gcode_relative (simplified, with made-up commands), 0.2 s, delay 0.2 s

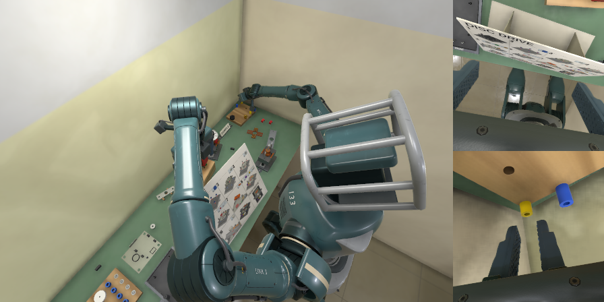R 649 -581 62, 57 -35 -74, 52 86 0, 21. L 393 138 432, 0 0 -100, 0 -100 0, 110. Base. Camera 127 376 958, 34 -50 -80, -84 -55 -1

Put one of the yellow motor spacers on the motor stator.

T1 G91 G1 X0.4 Y0.3 Z-8.8
